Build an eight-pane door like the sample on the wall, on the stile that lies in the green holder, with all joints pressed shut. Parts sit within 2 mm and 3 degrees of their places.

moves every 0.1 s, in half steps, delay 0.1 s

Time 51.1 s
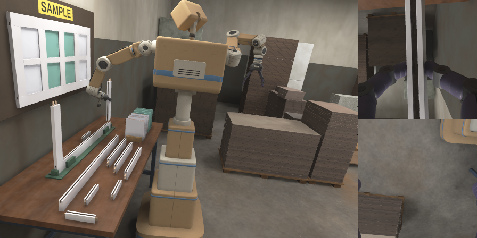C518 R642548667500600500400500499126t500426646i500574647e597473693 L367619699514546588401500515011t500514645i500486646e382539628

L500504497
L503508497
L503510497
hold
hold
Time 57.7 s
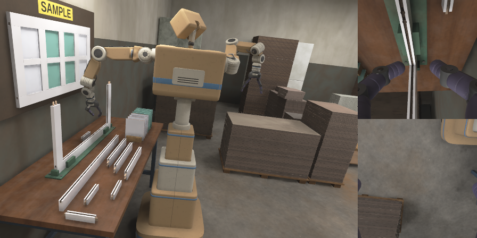C518 R642563667500600500400500499126t500426646i500574647e597487694 L357639657507589546401502511028t500523646i500478647e375525627

R503538497e497540500 L501536499e500538503
R503542497e499544501 L501540499e500542503
R503542497e499544501 L501540499e500542500
R502540496e499544501 L503538497e500542500
R502530496e496536498 L503528500500500500500e498532504
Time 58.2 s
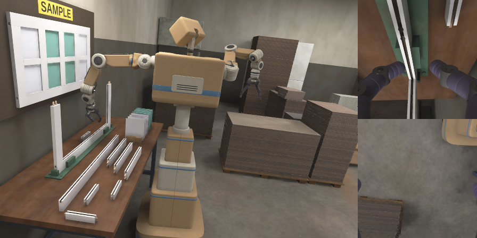C518 R642575667500600500400500499126t500426646i500574647e598499694 L357650657507589546401502511028t500523646i500478647e375536627

R501518499e495524497 L500516497e498520504
L501504499
R503500497
hold
hold
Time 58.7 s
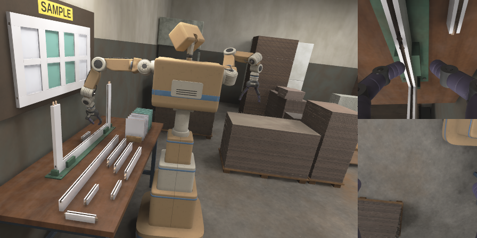C518 R642579667500600500400500499126t500426646i500574647e597504694 L357655657507589546401502511028t500523646i500478647e375541628

hold
L493496493496500501500
L482496486489498502500
L467494475474498504500
L455494468463496506500
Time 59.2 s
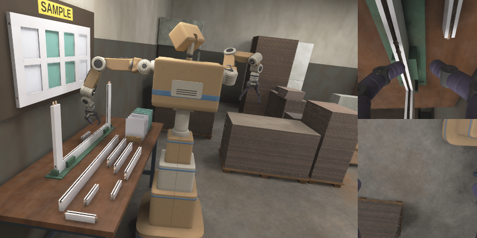C518 R642579667500600500400500499126t500426646i500574647e597504694 L355655655506591541401502510028t500523646i500478647e375540628

L448494471454496506500
L446496478450496507500
L460494488457496506500
L475494493467496505500
L490496495481498503500
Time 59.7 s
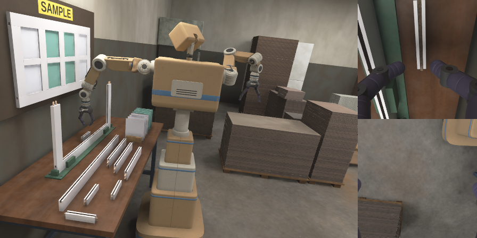C518 R642579667500600500400500499126t500426646i500574647e597504694 L342655649500600506400500507028t500523646i500478647e375538631

hold
L502496496497500500500
L503496497
hold
hold
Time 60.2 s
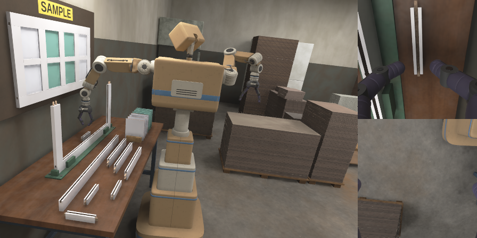C518 R642579667500600500400500499126t500426646i500574647e597504694 L341655649500600500400500506028t500523646i500478647e375541631

hold
hold
L504496496
hold
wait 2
L501510499
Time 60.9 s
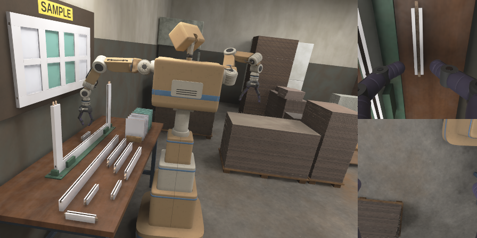C518 R642579667500600500400500499126t500426646i500574647e597504694 L342655649500600500400500506028t500523646i500478647e375540631

L500528497
L497554497
L499572499501500501500
L503576497
L503568497
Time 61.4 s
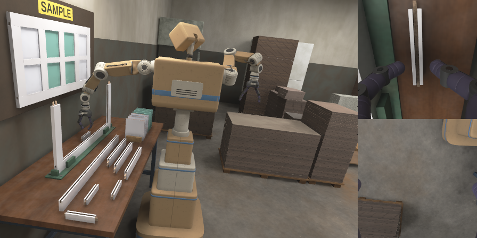C518 R642579667500600500400500499126t500426646i500574647e597504694 L341665649500600500400500506028t500523646i500478647e376554631

L501550499
L503530500
L501514499
hold
L501498499
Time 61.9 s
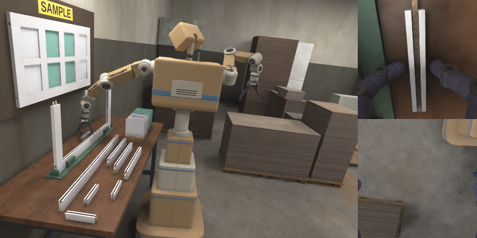C518 R642579667500600500400500499126t500426646i500574647e597504694 L341677649500600500400500507028t500523646i500478647e382569636

Lt500495500i500505500
hold
Lt500494500i500505500
Lt500495500i500505500
Lt500495500i500505500
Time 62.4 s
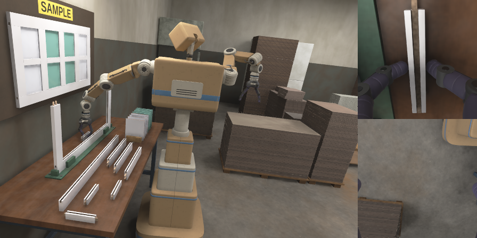C518 R642579667500600500400500499126t500426646i500574647e597504694 L341677649500600500400500507019t500518646i500482647e382570636

Lt500497500i500505500
Lt500493497i500510496
Lt500481490i500528485
Lt500470482i500542472
L501496499t500468480i500544468
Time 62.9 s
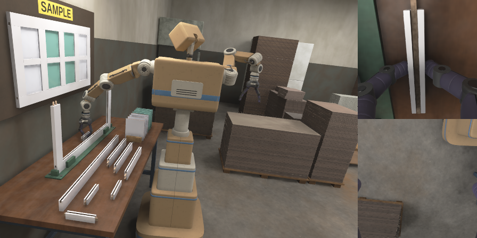C518 R642579667500600500400500499126t500426646i500574647e597504694 L341677649500600500400500507012t500514646i500485646e382570636

Lt500469481
hold
Lt500470482
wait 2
L503482497
L503466497
L500440497
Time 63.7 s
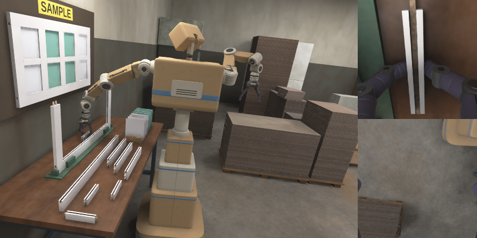C518 R642579667500600500400500499126t500426646i500574647e597504694 L341677649500600500400500506011t500513645i500485646e382568635

L501420499
L506412500
L514418504
L536438516500500497500
L563458532
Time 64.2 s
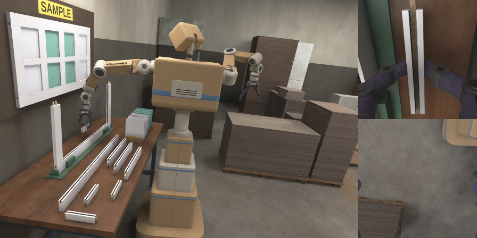C518 R642579667500600500400500499126t500426646i500574647e597504694 L342659649499600500400499507011t500513645i500485646e375545631

L589476547
L607484557
L614488562
L615486564
L618488564
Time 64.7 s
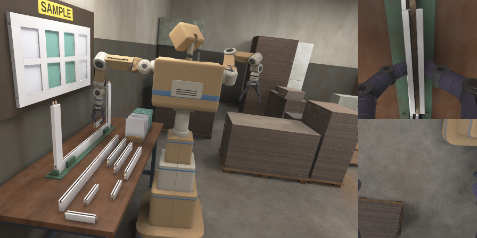C518 R642579667500600500400500499126t500426646i500574647e597504694 L364653662499600500400499506011t500513645i500485646e375535634

L615488561499502499500
L604488555
L585490545
L568500531
L551516519500502500500
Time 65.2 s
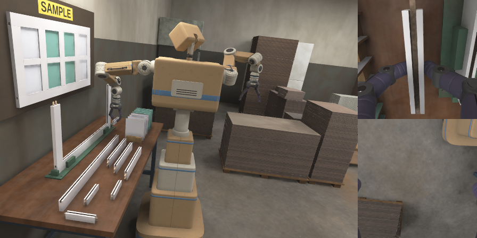C518 R642579667500600500400500499126t500426646i500574647e597504694 L391651677500600500400500507011t500513645i500485646e376553634

L531546508
L515570502
L507578499
L503568497
L500548497
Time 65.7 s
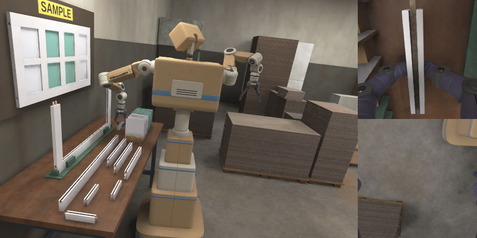C518 R642579667500600500400500499126t500426646i500574647e597504694 L399664681500600499400500508011t500513645i500485646e382568637

L500532497
L501514499
hold
hold
Li500545468
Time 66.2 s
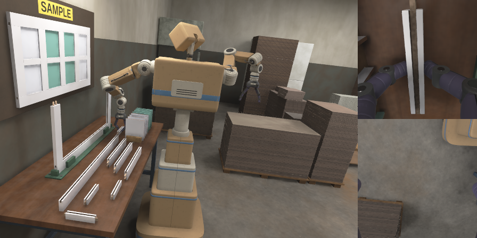C518 R642579667500600500400500499126t500426646i500574647e597504694 L398672681500600500400500508011t500513645i500485646e384573637

L500498497
L500502497
L501506499
L501508499
L500512497
L500514497
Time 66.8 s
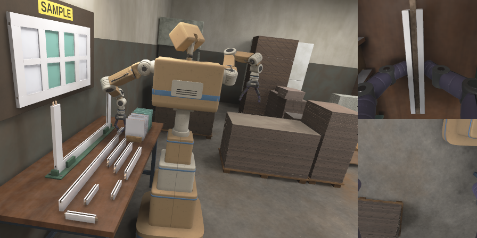C518 R642579667500600500400500499126t500426646i500574647e597504694 L398674681500600500400500508011t500513645i500485646e385574637

L501514499
L501510499
L501508499
L500502497503498500500
hold
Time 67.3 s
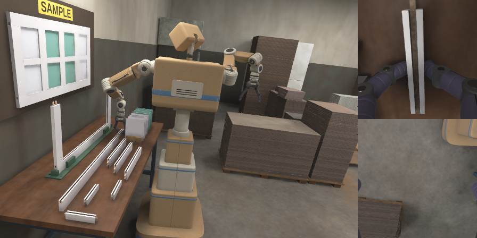C518 R642579667500600500400500499126t500426646i500574647e597504694 L398678680500600500400500508011t500513645i500485646e386576637

L500496497500500500500
hold
hold
L501498499t500477488i500537478
Lt500492497i500514495
